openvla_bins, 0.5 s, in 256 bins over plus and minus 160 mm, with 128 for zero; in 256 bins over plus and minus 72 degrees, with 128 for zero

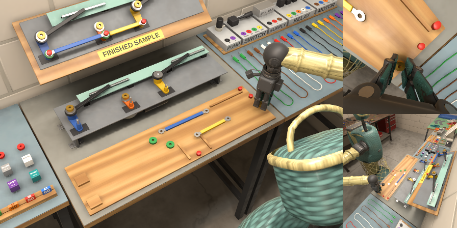R 344 -45 1487, -3 66 75, 53 -62 57, 21. Camera 1120, 3 -66 -75

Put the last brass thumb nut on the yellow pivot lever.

97 87 91 128 125 125 0
